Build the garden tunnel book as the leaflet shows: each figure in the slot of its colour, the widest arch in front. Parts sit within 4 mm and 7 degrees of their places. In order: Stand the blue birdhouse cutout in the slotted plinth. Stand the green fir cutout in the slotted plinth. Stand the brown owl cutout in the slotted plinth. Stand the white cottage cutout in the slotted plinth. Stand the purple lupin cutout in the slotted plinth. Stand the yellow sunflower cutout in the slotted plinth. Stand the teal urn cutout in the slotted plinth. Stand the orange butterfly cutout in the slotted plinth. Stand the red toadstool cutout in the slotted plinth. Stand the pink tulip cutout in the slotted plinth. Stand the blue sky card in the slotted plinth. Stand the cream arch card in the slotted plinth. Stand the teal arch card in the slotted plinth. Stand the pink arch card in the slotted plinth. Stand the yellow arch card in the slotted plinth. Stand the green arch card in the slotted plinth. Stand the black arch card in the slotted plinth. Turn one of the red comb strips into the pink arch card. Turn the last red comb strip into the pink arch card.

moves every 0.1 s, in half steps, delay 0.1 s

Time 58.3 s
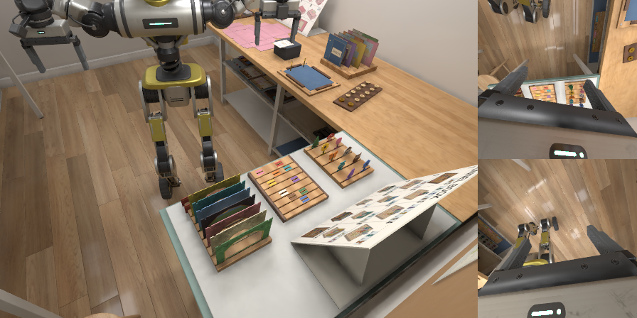C547 R373596428500600500402500482110e316545473 L533589465500600500598500518110e546544536

R500480500e498470496 L500478500e504470502
R500494500
hold
hold
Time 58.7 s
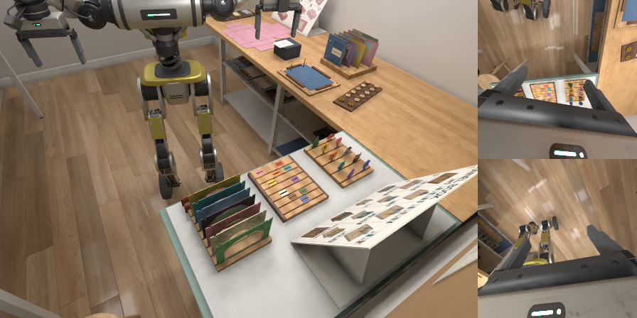C547 R373594428500600500402500482110e316541472 L533587465500600500598500518110e547540536

hold
hold
B503500501
B511500504
B523500509
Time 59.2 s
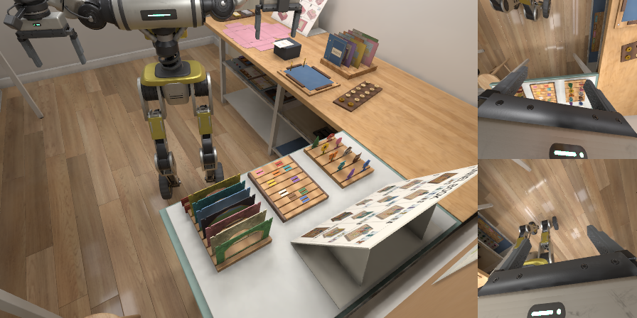C547 R373594428500600500402500482110e317541470 L533586465500600500598500518110e547540534

B535500514
B545501519
B554501522
B560502525
